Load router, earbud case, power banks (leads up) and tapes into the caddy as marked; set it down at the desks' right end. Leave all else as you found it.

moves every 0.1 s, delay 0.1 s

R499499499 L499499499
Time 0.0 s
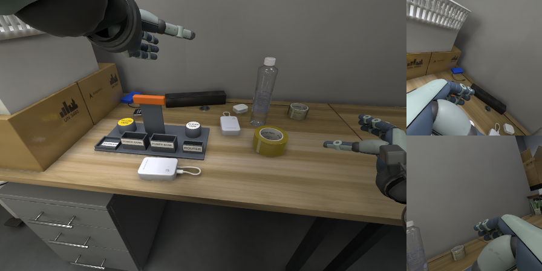C536 R571557324465527590584467543080t513490603i518589604m503590605r489590602e614546231 L483516338568530567573477436081t513510603i518411604m503411605r489410602e419517260 E511535

R499498499 L499498499
R499495499e500496500 L499496499e500496501
R499491499e500492501 L499492499e500491501
R500487499e500487501 L500487499e500487501
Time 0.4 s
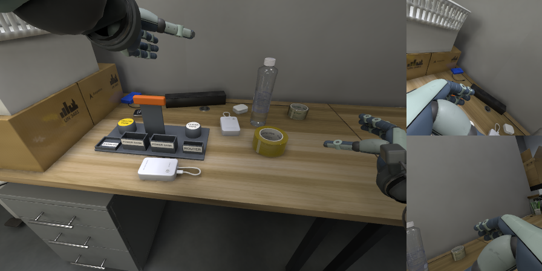C536 R571557324465527590584467543080t513490603i518589604m503590605r489590602e614546231 L483516337568530566573477436081t513510603i518411604m503411605r489410602e419517260 E511535

R500484499e500484501 L499483499e500483501
R499479499e500480500 L499479499e500480501
R499475499e500478500 L499476499e501478500
R499472499e499477499 L499472499e503477499
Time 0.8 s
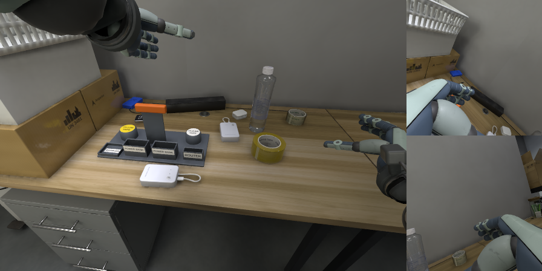C536 R571557324465527590584467543080t513490603i518589604m503590605r489590602e614546230 L483516338568530566573477436081t513510603i518411604m503411605r489410602e419516260 E511535

R499473499e499478499 L500473499e502477499
R499477499e500478500 L500477499e501478500
R499479499e500479501 L499479499e500479501
R499478499e500479501 L499479499e500479501
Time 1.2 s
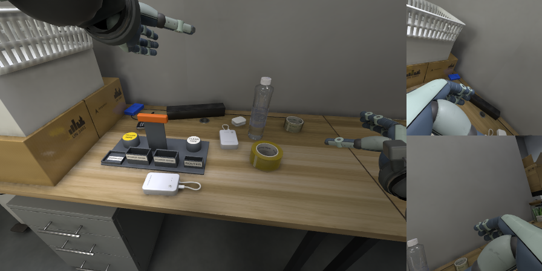C536 R571555324465527590584467543080t513490603i518589604m503590605r489590602e614546230 L483515338568530566573477436081t513510603i518411604m503411605r489410602e420517259 E511535

R499477499e500479500 L499478499e500479501
R500478499e500479500 L499479499e500479501
R500478499e500479500 L499478499e500479500
R499478499e500479501 L499478499e500479500
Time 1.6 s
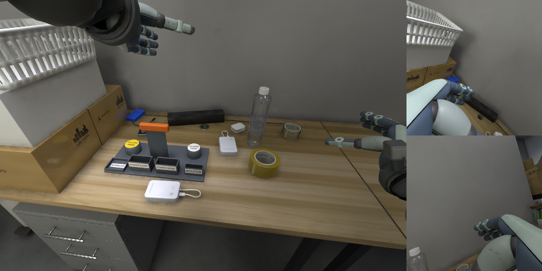C536 R571555324465527590584467543080t513490603i518589604m503590605r489590602e614546230 L483514338568530566573477436081t513510603i518411604m503411605r489410602e420517259 E511535

R499479499e500479501 L499479498e500479501
R499480499e500479501 L499480498e500479501
R499478499e500479500 L499478499e500478501
R499477499e500478501 L500477499e500478501
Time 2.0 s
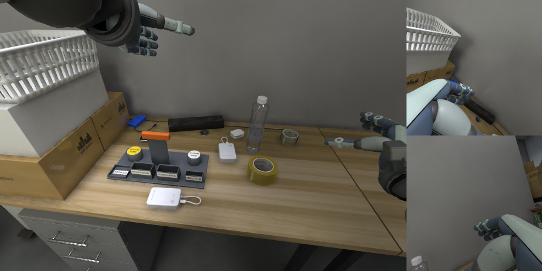C536 R571556324465527590584467543080t513490603i518589604m503590605r489590602e614545230 L483515337568530567573477436081t513510603i518411604m503411605r489410602e420516259 E511535

R499476499e500478501 L500477499e501478501
R499478499e500479501 L499478499e500479500
R499479499e500479500 L499479499e500479500
R499478499e500479500 L499478499e500479500
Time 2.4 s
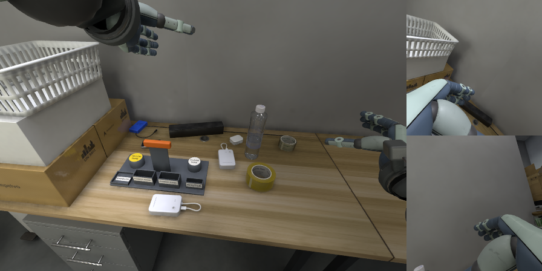C536 R571555324465527590584467543080t513490603i518589604m503590605r489590602e614545230 L483515337568530566573477436081t513510603i518411604m503411605r489410602e420516259 E511535

R499478499e500479501 L499479499e500479501
R499478499e500479501 L499478499e500479501
R499478499e500479500 L499478499e500479501
R499478499e500479500 L499478499e500479501
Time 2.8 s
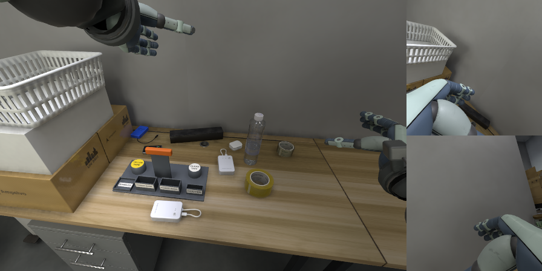C536 R571555324465527590584467543080t513490603i518589604m503590605r489590602e614545230 L483514338568530567573477436081t513510603i518411604m503411605r489410602e420516259 E511535

R499478499e500479500 L499479498e500479501
R499479499e500480501 L499480499e500479501
R499479499e500480501 L499479499e500479501
R499478499e500479500 L499478499e500479500
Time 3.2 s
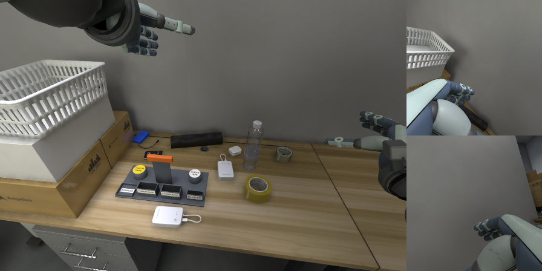C536 R571555325465527590584467543080t513490603i518589604m503590605r489590602e614545230 L483515338568530566573477436081t513510603i518411604m503411605r489410602e420516259 E511535

R499479499e500479500 L499479499e500479501
R499479498e500479500 L499479498e500479501
R499480498e501480501 L499479499e500479501
R500481499e501480502 L499481499e499479501
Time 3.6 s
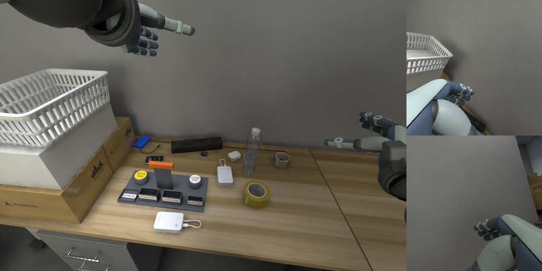C536 R571556324465527590584467543080t513490603i518589604m503590605r489590602e614545230 L483515337568530566573477436081t513510603i518411604m503411605r489410602e420516259 E511535

R500485499e501482502 L499486499e498482502
R499490499e500488502 L499491499e498488502
Re500495501 L499495499
hold
